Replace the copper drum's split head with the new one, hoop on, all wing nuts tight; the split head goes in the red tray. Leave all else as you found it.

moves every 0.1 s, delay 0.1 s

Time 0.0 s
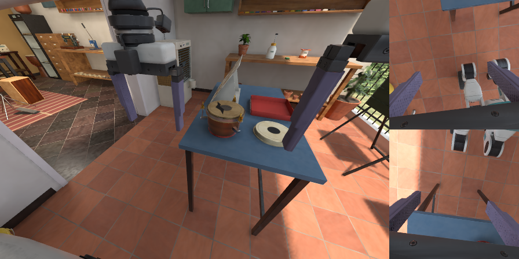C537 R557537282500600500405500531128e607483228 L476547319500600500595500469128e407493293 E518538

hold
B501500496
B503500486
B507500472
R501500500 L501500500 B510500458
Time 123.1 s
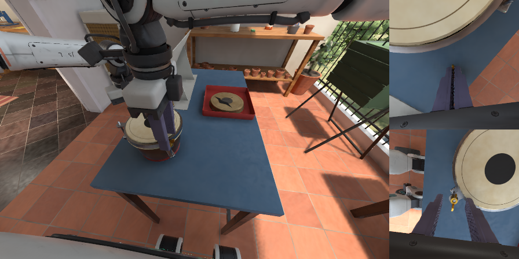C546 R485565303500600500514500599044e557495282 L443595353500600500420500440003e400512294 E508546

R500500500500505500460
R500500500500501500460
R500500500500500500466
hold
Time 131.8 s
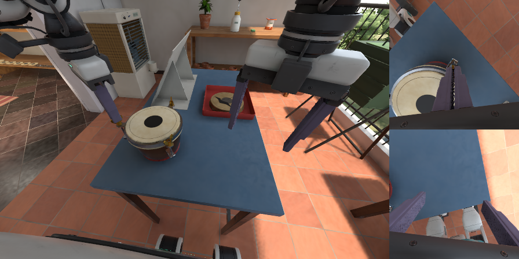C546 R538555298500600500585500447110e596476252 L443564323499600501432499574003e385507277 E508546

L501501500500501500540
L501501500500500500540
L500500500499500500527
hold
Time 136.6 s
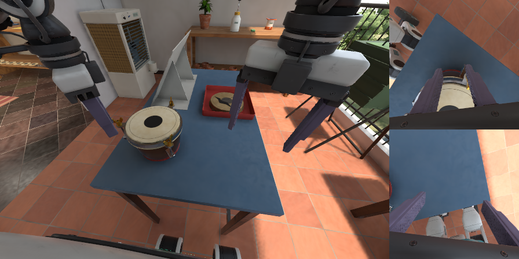C546 R538555298500600500585500447110e596476252 L442564315500600500440500580044e381508273 E508546

L507501514
L511500512
L514500511
L515500510
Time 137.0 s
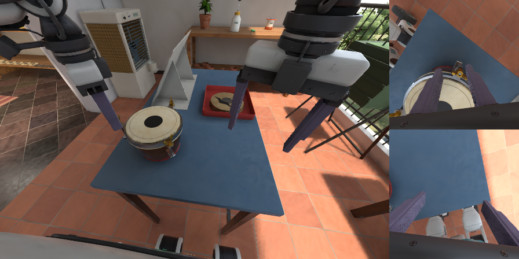C546 R538555298500600500585500447110e596476252 L444565320500600500439500580045e384507276 E508546

L515500504
L516500498
L515500492
L512500488
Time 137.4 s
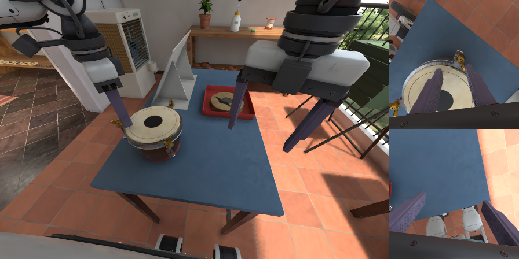C546 R538555298500600500585500447110e596476252 L451565322500600500439500580045e389505280 E508546

L506500484
L499500483e494498492
L492500486
L489500488
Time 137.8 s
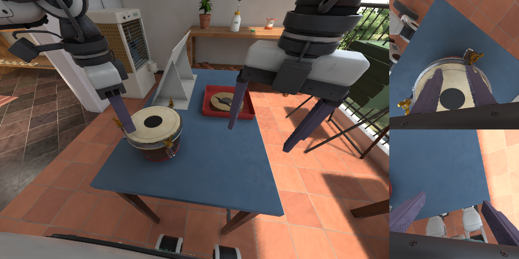C546 R538555298500600500585500447110e596476252 L454565316500600501440499580045e388504279 E508546

L487500489
L485500490
L483500496
L483500501
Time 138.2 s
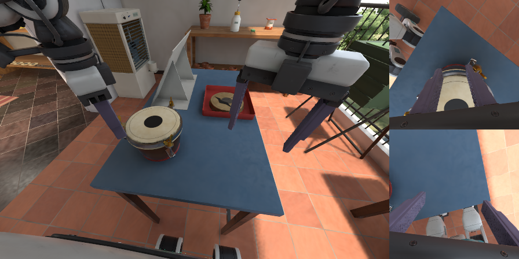C546 R538555298500600500585500447110e596476252 L448565312500600501440500580045e383506274 E508546

L486500500
L489500500
L487500511
L487500523
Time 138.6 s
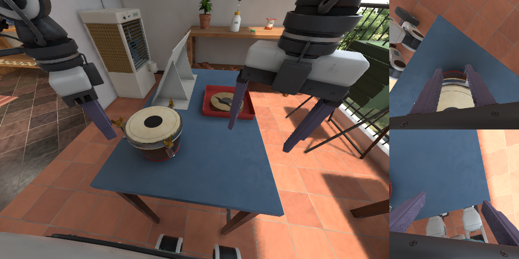C546 R538555298500600500585500447110e596476252 L442565312500600500440500580045e380510271 E508546

L501500526
L515500523
L515500514e514490512
hold
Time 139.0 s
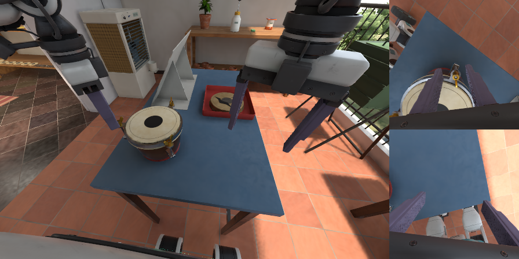C546 R538555298500600500585500447110e596476252 L443565322500600500440500580045e385507277 E508546

hold
hold
L500500500500504500500
L500500500500506500500
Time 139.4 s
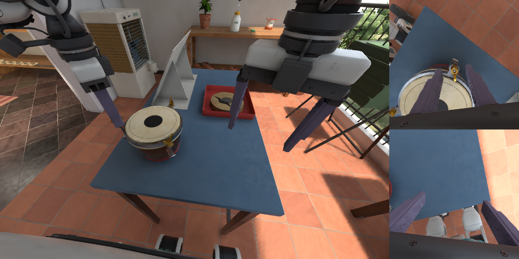C546 R538555298500600500585500447110e596476252 L444565323500600500440500580045e385507277 E508546

L499500500500504500460
L499500500500502500460
L500500500500501500460
L500500500500500500463
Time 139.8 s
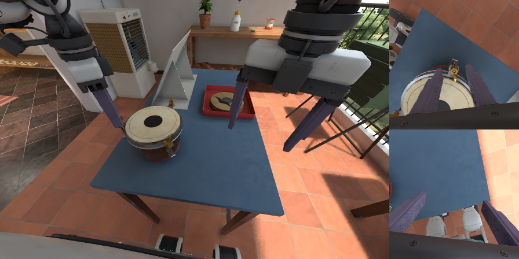C546 R538555298500600500585500447110e596476252 L443564323500600500445500583037e385507277 E508546

hold
hold
L500500500500512500500
L500500500500533500500
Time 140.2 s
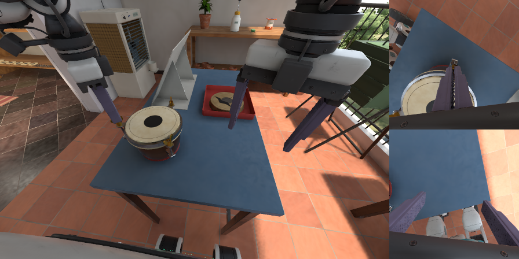C546 R538555298500600500585500447110e596476252 L443564323500600500447500585003e385507277 E508546

L500500500500548500500e500503502
L500500500499553500500
L500500500499553500500
L500500500500553500500
